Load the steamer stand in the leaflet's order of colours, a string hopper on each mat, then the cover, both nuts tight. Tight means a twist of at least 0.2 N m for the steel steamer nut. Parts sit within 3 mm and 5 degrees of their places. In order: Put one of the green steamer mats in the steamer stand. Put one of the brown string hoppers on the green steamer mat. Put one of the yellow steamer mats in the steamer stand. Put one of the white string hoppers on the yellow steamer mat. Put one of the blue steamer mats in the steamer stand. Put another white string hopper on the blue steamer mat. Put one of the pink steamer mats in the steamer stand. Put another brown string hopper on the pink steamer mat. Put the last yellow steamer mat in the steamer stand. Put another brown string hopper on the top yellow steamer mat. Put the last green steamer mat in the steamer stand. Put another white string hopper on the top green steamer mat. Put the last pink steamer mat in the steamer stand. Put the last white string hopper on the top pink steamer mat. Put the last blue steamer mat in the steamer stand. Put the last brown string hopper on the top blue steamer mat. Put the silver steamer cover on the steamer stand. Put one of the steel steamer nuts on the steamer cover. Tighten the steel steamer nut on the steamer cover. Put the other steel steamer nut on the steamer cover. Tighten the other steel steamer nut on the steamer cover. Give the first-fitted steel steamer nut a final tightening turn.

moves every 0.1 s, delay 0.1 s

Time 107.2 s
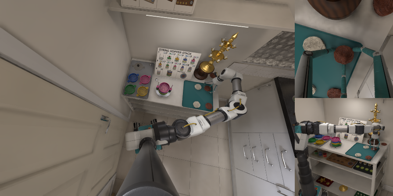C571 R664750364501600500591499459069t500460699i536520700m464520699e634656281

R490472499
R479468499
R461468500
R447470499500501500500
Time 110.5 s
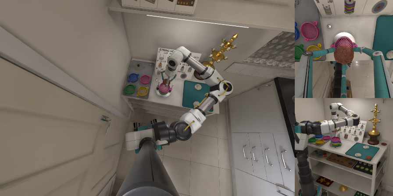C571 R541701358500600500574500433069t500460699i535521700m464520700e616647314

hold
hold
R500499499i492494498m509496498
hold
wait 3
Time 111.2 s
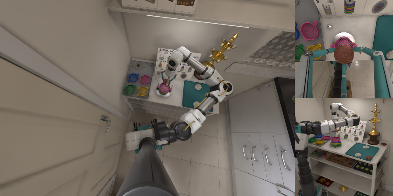C571 R542702358500600500574500433069t500460699i536520699m465521699e616647314

R498506499i491496499
R498515499
R498530499
R499542499
R499549499
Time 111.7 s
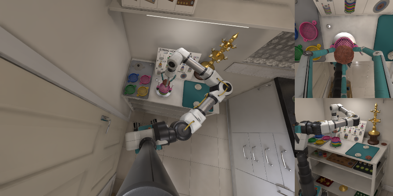C571 R541706358500600500574500433069t500460699i536520699m464521699e616648314

R499550498
R499543498
R499533498
R499523499
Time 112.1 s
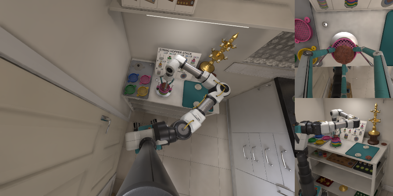C571 R541722358500600500574500433069t500460699i536520699m464521699e617654313

R499517499
R499510499
Rt500505499i493497499m506496499
Rt500502500i498499500m502499500
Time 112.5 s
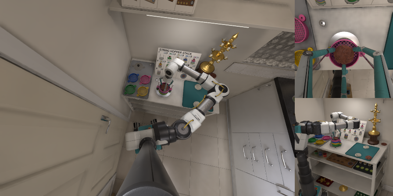C571 R541729358500600500574500433069t500460699i536520699m464521699e617656313

Rt500499500i501500500m499500500
Rt500498500i501500500m499501500
Rt500498500i502501500m499501500
Rt500498500i502501500m498501500
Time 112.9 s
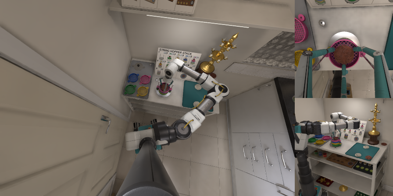C571 R541729358500600500574500433072t500458699i537521700m463522699e617656313

Rt500498500m499501500
Rt500498500
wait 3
R499491499
R500483499
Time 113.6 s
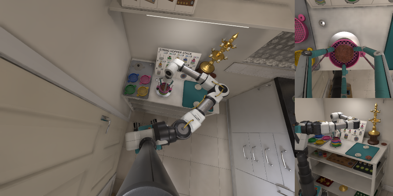C571 R541729358500600500574500433076t500456699i538521699m462523699e617656313

R499471499
R499461498e500485500
R499448498
R498439498t500497500i502502500m497501500
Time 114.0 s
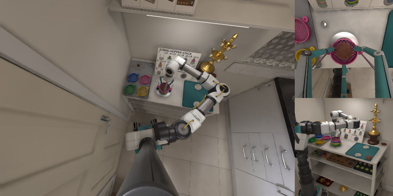C571 R541722358500600500574500433076t500456699i539522699m462523699e617654313

R494438498500498499500t500492500i507505500m492504500
R488443498500495499500t500487500i511507500m488506500
R477458497500490499500t500484500i514508500m486508500
R467473497500485500500t500487500i512507500m488507500
